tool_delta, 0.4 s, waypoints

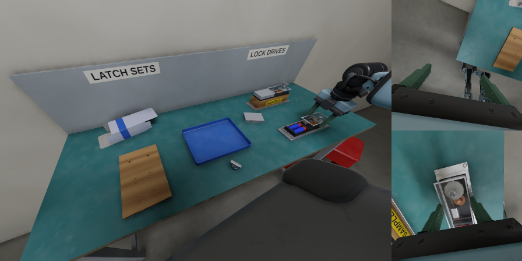R 539 383 446, -2 100 9, 36 10 -93, 58. L -424 154 0, 0 100 0, 89 0 46, 110. Base. Head -28 46. Camera 428, 0 72 70, 100 0 0

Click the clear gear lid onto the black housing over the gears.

R500500504500500500491 L500500500 B500500500
